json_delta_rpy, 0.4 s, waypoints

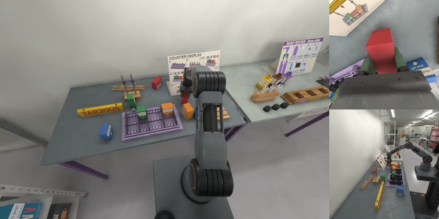R 615 -75 79, 0 1 -100, -30 -96 -1, 45. Base. Camera 14 157 709, 61 -8 -79, -13 -99 0

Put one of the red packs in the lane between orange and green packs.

{"arm": {"position": {"x": -20.9, "y": 43.8, "z": 88.9}, "rotation": {"roll": 0.0, "pitch": 0.2, "yaw": -12.2}, "grip": 0.43}}
